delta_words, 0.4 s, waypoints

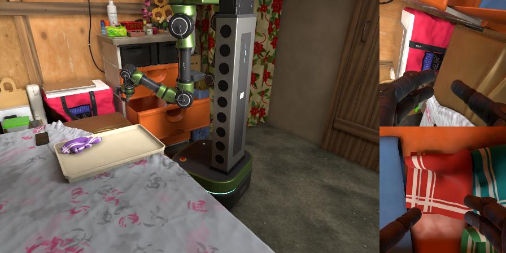R -174 785 2016, -21 97 11, 83 11 55, 53, tips 0 -36 145, 12 34 147, -12 34 147. L -433 500 1578, -55 52 66, 44 85 -29, 20, tips 0 19 145, 12 -18 146, -12 -18 146. Base. Camera 1192, 0 41 91, 100 0 0

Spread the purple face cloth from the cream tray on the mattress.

R left 8 up 95 near 46 tipaway 3 ccw 1 tipleft 6 open 1t500500500i500501500m500500500 L right 0 open 1t500500500i500500500m500500500 B500500500
